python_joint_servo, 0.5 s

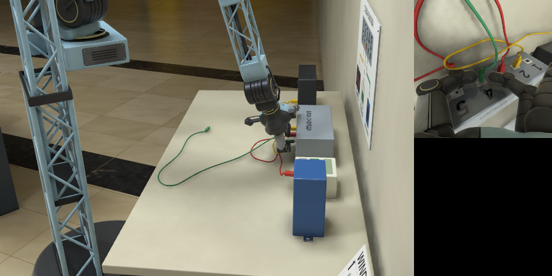R joints 51 62 5 104 -99 -30 1, 624 -380 829, 51 26 -82, 46 72 51, 20, tips 0 -23 158, 30 125 157, 0 20 160, -30 125 157. Torso joints 652. Base. Camera -224 -1783 1579, 33 85 -41, 92 -39 -5
arm.servo_j([0.890, 1.079, 0.088, 1.810, -1.730, -0.515, 0.025])
arm.gripper.move(0.020)
arm.move_thumb(0.000, -0.023, 0.158)
arm.move_index(0.030, 0.125, 0.157)
arm.move_middle(0.000, 0.020, 0.160)
arm.move_ring(-0.030, 0.125, 0.157)
torso.move(0.652)
base.move(0.000, 0.000, 0.000)

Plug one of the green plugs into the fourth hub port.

arm.servo_j([1.008, 1.113, 0.215, 1.874, -1.448, -0.462, -0.330])
